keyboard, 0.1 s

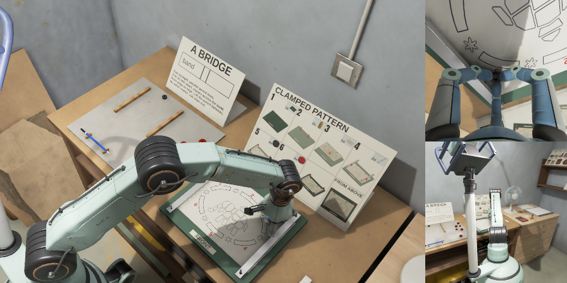R 195 1122 586, 0 100 0, 26 0 96, 15, tips 0 -16 131, 13 8 130, -13 8 130. Base. Camera 1147, 1 78 63, 100 -1 0

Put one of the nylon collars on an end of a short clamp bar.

> r9 x15
